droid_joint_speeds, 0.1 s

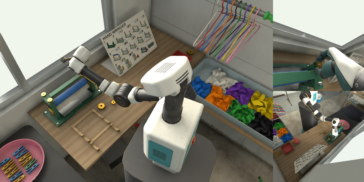R joints 53 -1 63 -24 -85 39, 667 -289 198, 2 1 -100, 73 -68 0, 17, tips 10 33 123, 24 58 124, 5 71 125, -10 43 56, -22 42 51. Torso joints 364. Base. Camera -99 468 1255, 29 -55 -78, -89 -46 0

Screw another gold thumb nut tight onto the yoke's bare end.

[0.00, -0.01, -0.01, -0.01, 0.00, 0.00, 0.72, 0.014, -0.050, 0.002, 0.004, 0.051, 0.003, 0.004, 0.026, 0.000, 0.001, 0.001, 0.015, 0.003, -0.009, 0.008, 0.000, 0.000, -0.001, -0.01]
